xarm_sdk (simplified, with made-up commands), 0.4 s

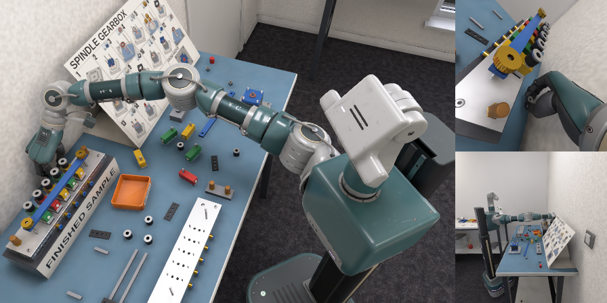R 644 -502 68, 9 -9 -99, 74 67 1, 9, tips 15 35 124, 23 58 125, 6 60 125, -10 41 60, -22 40 54. Base. Camera 448 239 915, -25 -56 -79, -91 41 0
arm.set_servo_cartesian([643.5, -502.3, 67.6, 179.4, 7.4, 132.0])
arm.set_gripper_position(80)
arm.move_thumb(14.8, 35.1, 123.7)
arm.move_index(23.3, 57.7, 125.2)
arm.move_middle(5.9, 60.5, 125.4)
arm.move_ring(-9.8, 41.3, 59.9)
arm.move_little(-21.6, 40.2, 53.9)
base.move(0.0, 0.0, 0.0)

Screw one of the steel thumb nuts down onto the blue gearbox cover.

arm.set_servo_cartesian([637.8, -493.7, 149.1, 179.5, 7.7, 133.0])
arm.set_gripper_position(0)
arm.move_thumb(15.4, 38.8, 122.7)
arm.move_index(22.7, 55.4, 123.7)
arm.move_middle(5.9, 58.2, 124.9)
arm.move_ring(-9.8, 41.5, 59.8)
arm.move_little(-21.2, 40.2, 54.3)
base.move(0.0, 0.1, 0.0)
